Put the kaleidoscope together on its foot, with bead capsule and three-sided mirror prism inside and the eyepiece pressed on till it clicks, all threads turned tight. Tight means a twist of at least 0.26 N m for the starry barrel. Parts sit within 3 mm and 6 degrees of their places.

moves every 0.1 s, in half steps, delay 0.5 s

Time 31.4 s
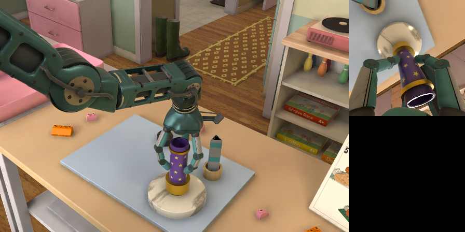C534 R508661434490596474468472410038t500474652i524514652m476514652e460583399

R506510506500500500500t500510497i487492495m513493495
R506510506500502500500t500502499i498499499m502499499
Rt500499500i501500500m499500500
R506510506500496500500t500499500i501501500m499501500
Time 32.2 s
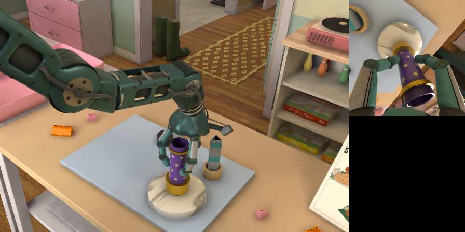C534 R509661434482596479438473427040t500473652i525515652m475514652e459584399

R502508508501392502500t500496500
R503506505500390500500
R503506505500390500500
R503508505500390500500
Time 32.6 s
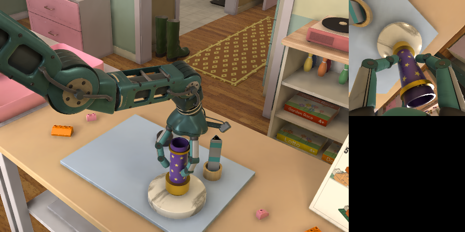C534 R508661434486596476453472416044t500470652i527515652m474515652e459584399

R504508502500390500500
R505508502500388500500
R505508502500390500500
R505508502498392501500
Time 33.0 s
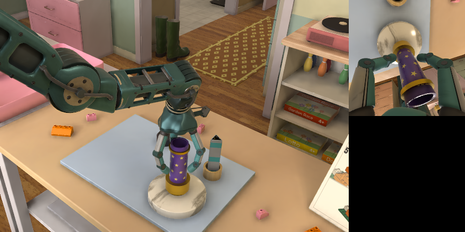C534 R508661433510596474534472410053t500465652i530517652m470517652e459584399

R507508501498390501500
R510508501500390500500
R511508503500390500500
R509508504498390501500
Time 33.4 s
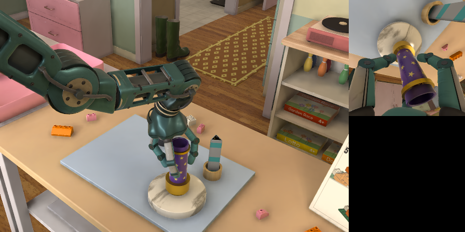C534 R507661433525596487585472456053t500465652i530517652m470517652e459584399

R509506504500390500500
R510508506500390500500
R512508505499390498500
R513508506499390498500
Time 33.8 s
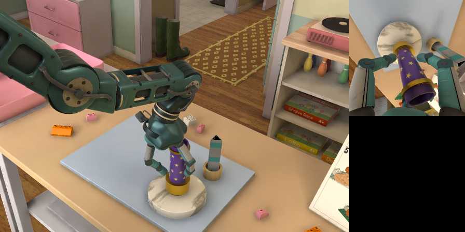C534 R508661432526596512587471540053t500465652i530517652m470517652e459584399

R511508507498390501500
R511508507498390501500
R509508508499390498500
R510508510499390498500
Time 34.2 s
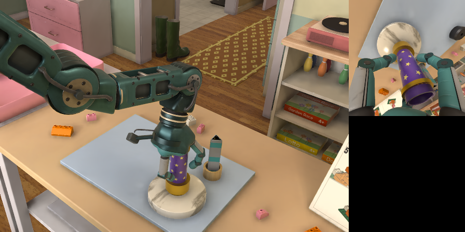C534 R508661432511596527539471588053t500465652i530517652m470517652e459584399

R509508511500390500500
R509508511500390500500
R508508509500392500500
R508508509500396500500t500502500i498499500m501499500
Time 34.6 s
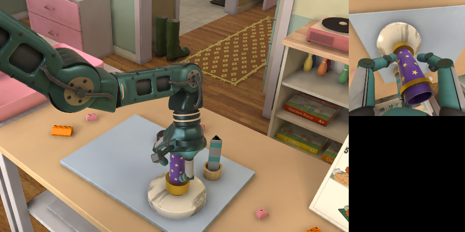C534 R508660432486596525453471583053t500465652i530517652m470517652e459584399

R508508509500412500500t500505500i496498500m503498500
R507508508500432500500
R507508508502462499500t500505500i496498500m503498500
Rt500505500i496498500m503498500
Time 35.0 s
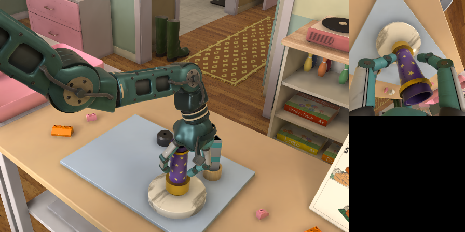C534 R508660433473596509409471531053t500465652i530517652m470517652e459584399

Rt500505500i496498500m503498500
R505510504498506501500t500499500i499500500m503498501
R505514504498526501500t500502499i498499499m501500500
R506516503498552501500t500509497i490494496m508495497
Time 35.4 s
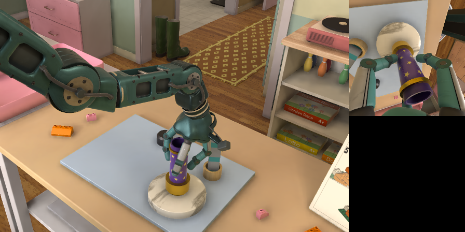C534 R509660433473596491409471469047t500469652i527516652m472516652e459584399

R505514502500580500500t500516494i482490492m516491492
R504512500500600500500t500519492i478487489m521488489
R504512500499608503500m520488490
R503512501499610503500t500518493
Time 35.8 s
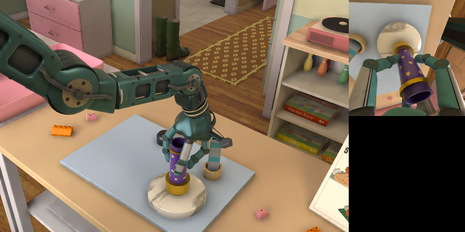C534 R509660433474596490410472465042t500471653i525515653m474515652e459584399

R503510501498610501500
R501510502498610501500
R502510503501612502500
R500510504501610502500
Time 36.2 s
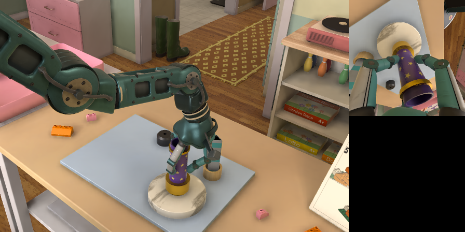C534 R509661433473596508407472526039t500473652i524514652m476514652e459584399

R501510506501610502500
R501510506501610502500
R502510508501610502500
R502510508501610502500
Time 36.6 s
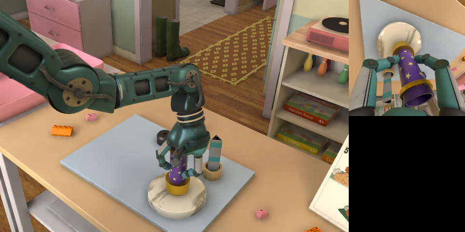C534 R508661432488596525456472585039t500473652i524514652m476514652e459584399

R503510510501610502500
R503510510501610502500
R506510510502610499500
R506510510502612499500
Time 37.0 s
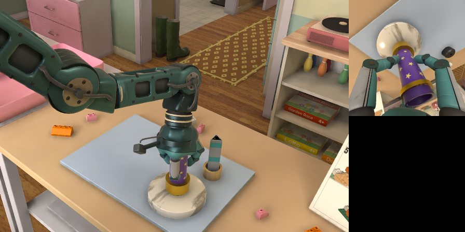C534 R508661432508596528523471593039t500473652i524514652m476514652e459584399

R506510510502612499500
R509510511502610499500
R510510510502610499500
R509510508502612499500
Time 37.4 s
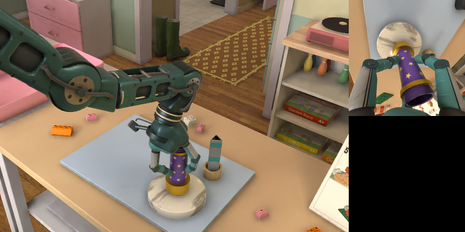C534 R508661433525596513584472547038t500473652i524514652m476514652e460583399

R511510507502612499500
R511510507502612499500
R511510507499612498500
R512510505499612498500
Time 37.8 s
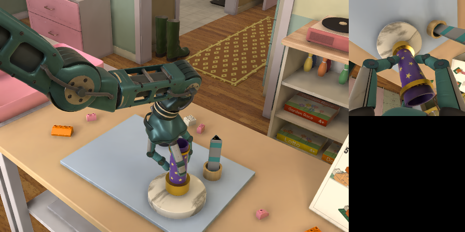C534 R508661433526596488588471461038t500473652i524514652m476514652e460583399

R512510505499612498500
R511510503499606498500
R511510503499588498500
R509510504499568498500
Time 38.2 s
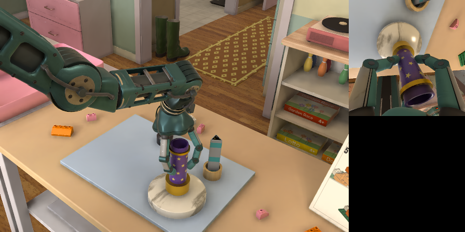C534 R508661433511596474540472413038t500473652i524514652m477514651e460583399

R507510505499540498500
Rt500517493i479486489
Ri479486489
Ri479486489
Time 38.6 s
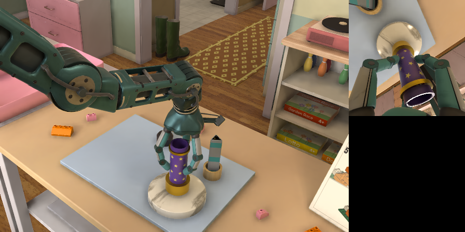C534 R508661433487596475458472414038t500473652i524514652m477514651e460583399

Rt500513495i484489492m515492493
Rt500504499i494496498m505497498
R507510505500502500500t500499500i501500500m499500500
Rt500499500m499501500
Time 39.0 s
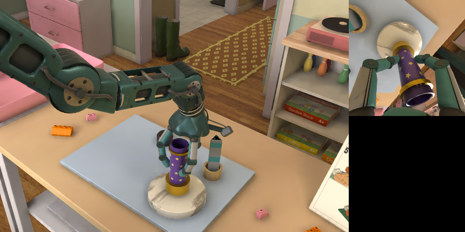C534 R508661433481596479438472427038t500473652i524514652m477514651e459584399

R507510505500496500500t500499500i501501500m499501500
R507510508500474500500t500498500i502501500m498501500
R505510509500446500500t500496500i504502500m497502500
R505508509500420500500
R504506507500402500500i502501500
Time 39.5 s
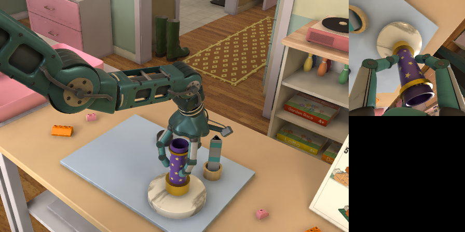C534 R508661433481596480437472427042t500470652i526515652m475514652e459584399

R504506507500392500500m498501500
R504508507500390500500i501500500
R504508507500390500500t500499500
R506508506500390500500
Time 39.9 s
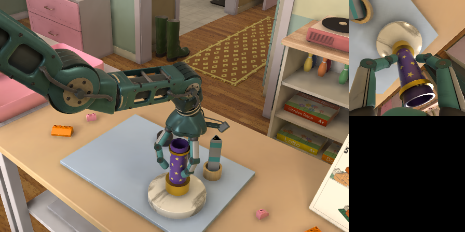C534 R508662433487596475459472413048t500467652i528516652m473516652e459584399

R506508503500390500500
R506508503500390500500
R505508502500388500500
R505508502498390501500
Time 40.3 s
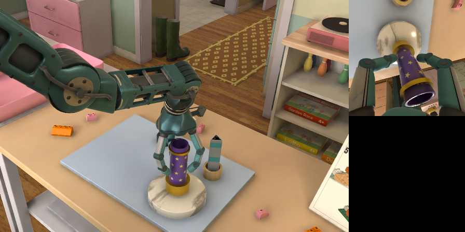C534 R507661433512596475543472414051t500466652i530517652m471517652e459584399

R508508502498392501500
R509508504500390500500
R511508503500390500500
R510508501498390501500
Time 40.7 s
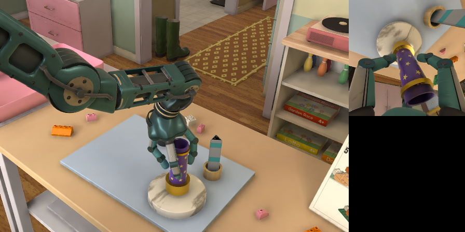C534 R508661433527596492592471474052t500465652i530517652m471517652e459584399

R509508504498390501500
R510508506500390500500
R511508507500390500500
R510508506500390500500
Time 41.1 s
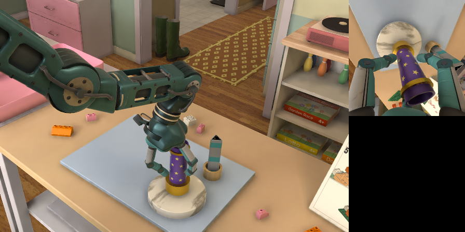C534 R508661432525596515582471549052t500465652i530517652m471517652e459584399

R511508507499390498500
R511510507499390498500
R509510508498388501500
R510508510498390501500
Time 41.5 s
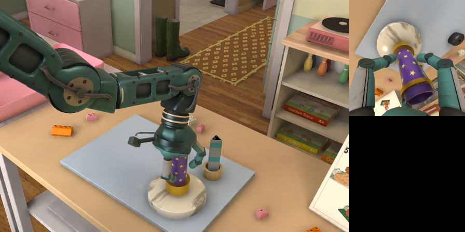C534 R508661432506596528520471594052t500465652i530517652m471517652e460584399

R510508510499390498500
R510508510502390499500
R509508511500392500500
R508508509500396500500t500502500i498499500m501499500
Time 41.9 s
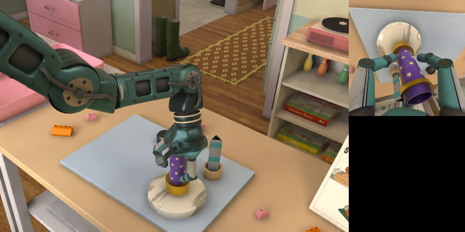C534 R508661432483596523445471578052t500465652i530517652m471517652e460584399

R506508510500412500500t500504500i496498500m503498500
R508510509500432500500t500504500
R507510508500462500500t500504500i496498500m503498500
Rt500504500i496498500m503498500
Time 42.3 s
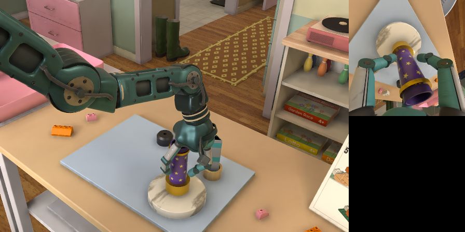C534 R509661433472596507407471522052t500465652i530517652m471517652e460584399

Rt500504500i496498500
R507510505500504500500t500499500i499500500m500500501
R506512503500526500500t500506498i492496497m507496498
R506516503500552500500t500513495i484491493m516491493
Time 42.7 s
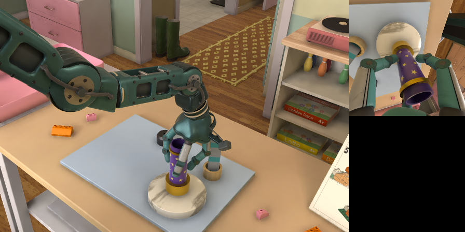C534 R509661433473596490410471466045t500469652i527515652m473516652e460583399

R506514503498580501500t500518493i479488489m522487489
R505512502498598501500
R505512502498608501500
R505512502500612500500
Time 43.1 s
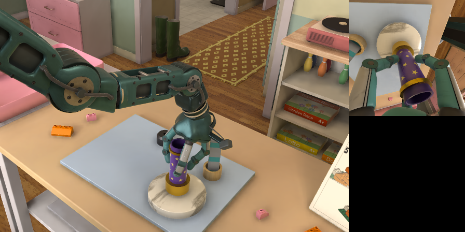C534 R509661433473596490410472467043t500470653i525514653m474515653e460584399

R504512502500612500500
R504512502498610501500
R504512502499610503500
R503512505499612503500
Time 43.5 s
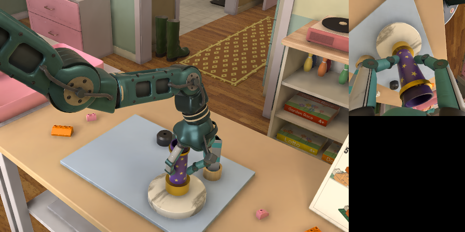C534 R509662433473596508407472525038t500473651i523513651m475514652e460584399

R503512505499612503500
R503512505501610502500
R504512507501610502500
R504512507501612502500
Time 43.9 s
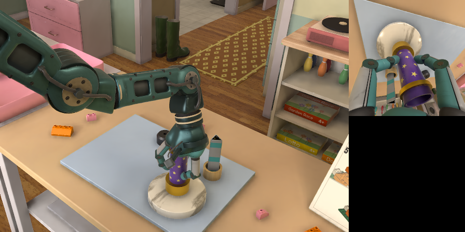C534 R508662432490596527464472589038t500473651i523513651m475514652e459584399

R505512509501612502500
R505512509501612502500
R505512509501610502500
R508512509501610502500
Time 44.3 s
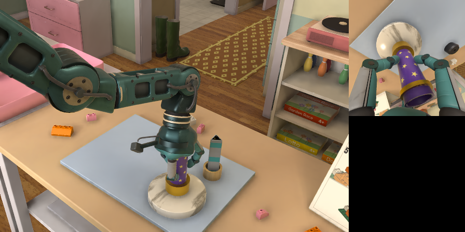C534 R508662433513596526541471587038t500473651i523513652m475514652e459584399

R508512509503612501500
R508512509503612501500t500515494i479490490
R509512508503612501500i479490490
R509512508500610500500i479490490
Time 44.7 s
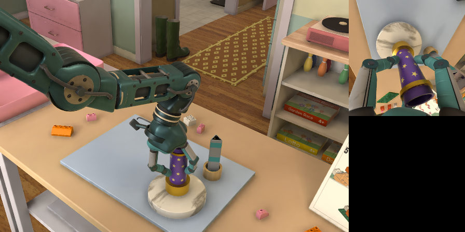C534 R508662433528596508591471529038t500473651i523513652m475514652e460583400

R509512508500612500500i479490490
R510512506502612499500i479490490
R510512506502612499500i479490490m521488489
R510512506500612500500i480490490
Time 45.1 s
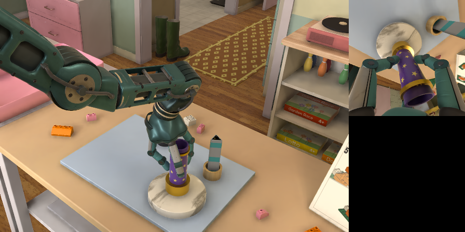C534 R508662433526596488588471461038t500473651i523513652m476514652e460583400

R509512504500610500500i480490490
R509512504499606498500i480490490
R509512504499590498500i480490491
R509512504500568500500i480490491
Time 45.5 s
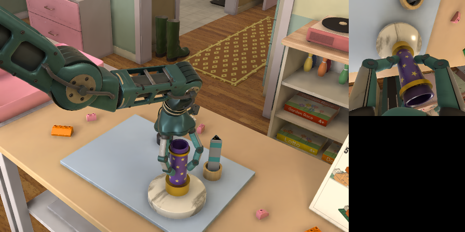C534 R508662433506596472522472407038t500472651i523513652m476514652e460583399

R507510505500538500500i480490491
Ri480490491
R506512506497502499500i480490491
Ri480490491
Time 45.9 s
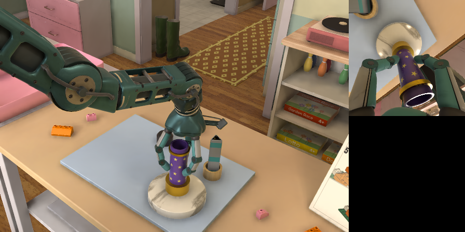C534 R509662433485596476452472417038t500472651i523513651m476514652e460583399

Ri480490491
Rt500512496i485493494m516490493
Rt500504499i495497498m506497498
R506510506500502500500t500499500i501500500m499500500
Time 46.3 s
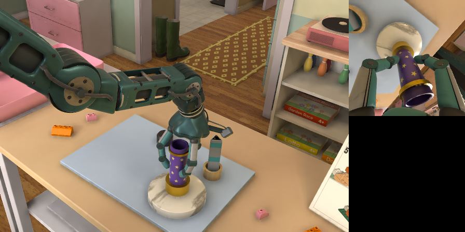C534 R509662433482596479438472426038t500472651i523513651m476514652e460584399

Rt500499500
R506510506498496501500t500498500i501501500m499501500
R507510508498474501500t500498500i502501500m498501500
R505510509500448500500t500497500i503502500m497502500
R505510509500420500500i502501500m498501500
R502508508500400500500i502501500
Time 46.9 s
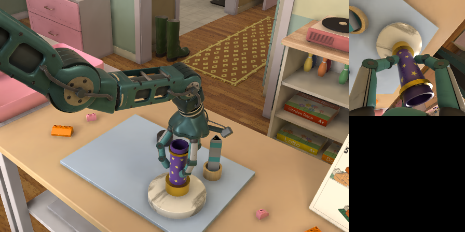C534 R509662433482596479437473427041t500471652i524514652m474515652e459584399

R503506510501392502500t500499500i502501500m499501500
R504508507501388502500t500499500i502501500
R506508506500388500500i502501500
R505508504500388500500t500499500
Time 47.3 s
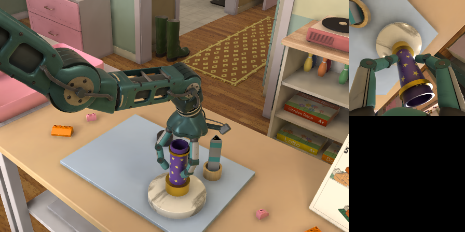C534 R508662433487596475453472417046t500468652i526515652m473516652e459584399

R505508504500390500500
R505508504500390500500m499500500
R505508502498390501500
R506508503498390501500
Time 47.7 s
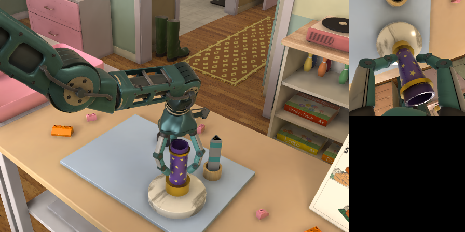C534 R508662433507596473525472407050t500467652i528516652m471517652e460584399

R508508502500388500500
R508508502500388500500
R508508502498388501500
R509508504498390501500
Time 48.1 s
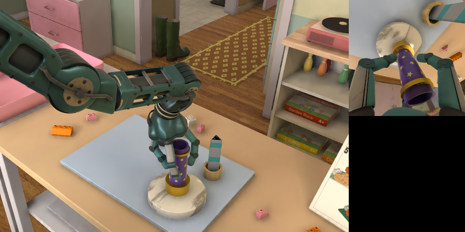C534 R508662433526596488585472456052t500466652i530517652m471517652e459584399

R510508506500390500500
R512508505499394498500t500502500i498499500m502499500
R510508506499410498500t500504500i497498500m504498500
R508508507498432501500
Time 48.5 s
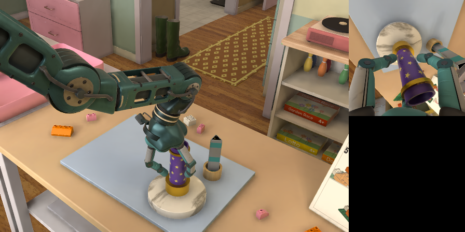C534 R508662432527596511590471533052t500466652i530517652m470517652e460584399

R508508507498462501500t500504500i497498500m504498500
Rt500504500i497498500m504498500
R507510508i497498500
R507510508500506500500t500504500i501500500m499500500
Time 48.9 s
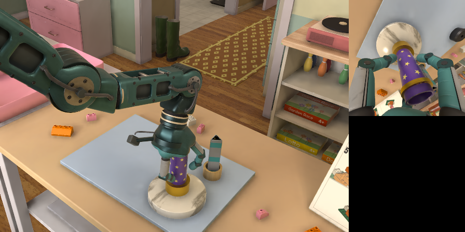C534 R508662432511596527537471588052t500466652i529517652m470517652e460584399

R505514509500526500500t500505499i493496498m507496498
R505516509500550500500t500517493i478487489m523487489
R503514510500576500500t500527486i465480478m536479477
R503514510500598500500t500530483i462478473m538478472
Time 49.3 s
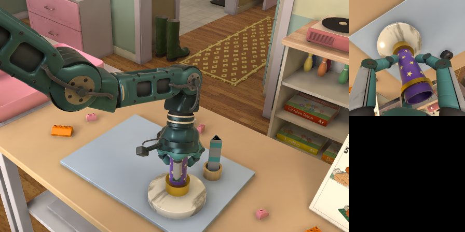C534 R508661432502596528507472596043t500471652i526515652m474515652e460583399

R504512511500608500500t500528484m538478473
R505512513500612500500i463479474
R507512512503612501500t500527485
R509512511503610501500
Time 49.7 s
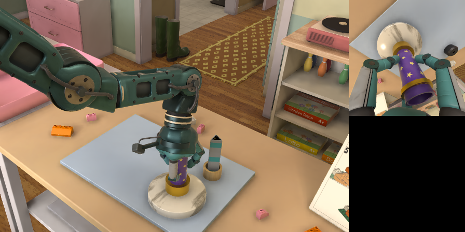C534 R508662432507596527525472593039t500474652i525514652m475514652e460583399

R510512513500610500500
R511512512500610500500
R512512509502610499500
R512512509502606499500
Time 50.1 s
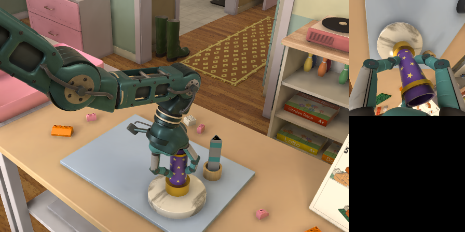C534 R507662432525596514582472550037t500476650i524514651m476514652e460583400

R511512507500588500500
R510512506500566500500
R509512504500538500500
hold
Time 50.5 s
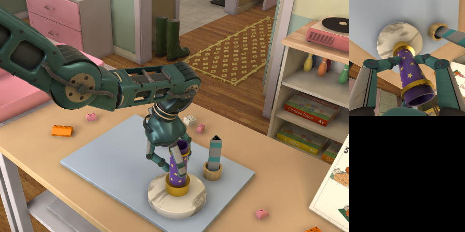C534 R507662433527596492592472475037t500476650i524514651m476514652e460583400

hold
R508512502499502498500t500527486i462480474m538479473
R509516504499512498500i462480474m538479473
R509522504500524500500i462480474m538480473
